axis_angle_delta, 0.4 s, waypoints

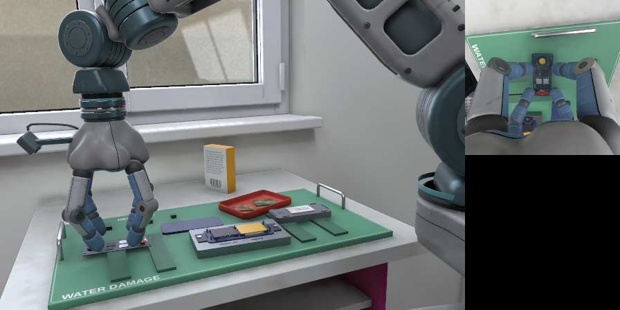R 410 399 38, -1 0 -100, 82 -57 -1, 49, tips 0 -34 158, 34 0 158, 0 34 158, -34 0 158. Camera -116 274 246, 98 -9 -20, -10 -99 -3

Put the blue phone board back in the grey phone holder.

position: -0.1 0.0 -0.7; rotation: 0.11 -0.05 -0.99 0.4; gripper: 4.8; thumb: 0.0 0.0 0.0; index: 0.0 0.0 0.0; middle: 0.0 0.0 0.0; ring: 0.0 0.0 0.0
